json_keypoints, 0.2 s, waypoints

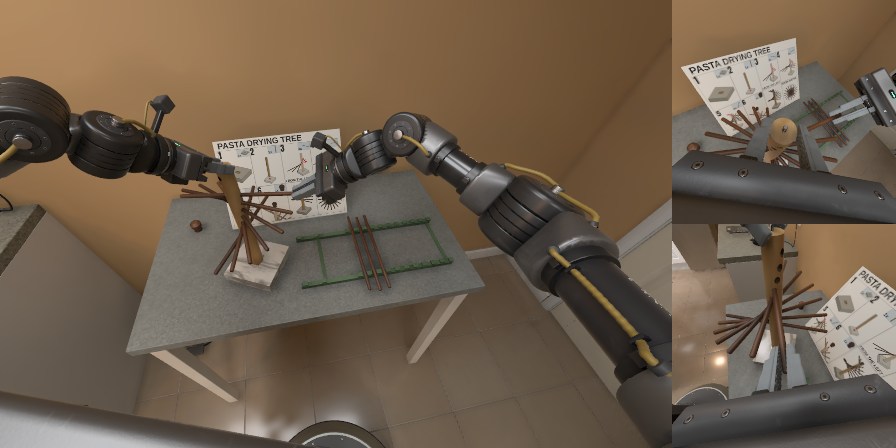R 603 169 310, -1 81 -59, 96 17 22, 9. L 574 322 391, 69 -33 -64, -43 -90 0, 35. Base. Head 8 48. Camera 129 12 745, 66 9 -74, 14 -99 0
{"right": {"points": [603.6, 71.6, 380.6, 589.0, 166.2, 306.8, 616.5, 171.0, 313.1]}, "left": {"points": [491.2, 361.9, 468.1, 562.7, 297.6, 391.2, 586.1, 347.2, 391.1]}, "base": [0.0, 0.0, 0.000], "head": [0.138, 0.840]}

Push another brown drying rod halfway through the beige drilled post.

{"right": {"points": [598.4, 95.0, 381.6, 588.4, 190.5, 308.9, 607.6, 193.8, 313.4]}, "left": {"points": [490.1, 361.6, 469.5, 569.2, 312.9, 392.8, 577.9, 331.4, 392.8]}, "base": [-0.1, 0.0, -0.001]}
